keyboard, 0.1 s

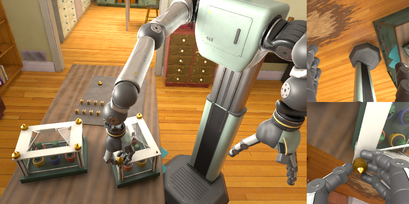R -85 681 513, 2 100 1, 77 -2 63, 20, tips 0 -16 143, 23 13 144, 0 22 147, -23 11 144. L 321 470 364, 1 100 0, -91 0 41, 126, tips 0 76 145, 23 -74 147, 0 -74 147, -23 -74 147. Base. Camera 847, 4 61 79, 100 -6 0

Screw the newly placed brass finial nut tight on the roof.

R> w1 e12 x15 index 0 -1 0 middle 0 -1 0
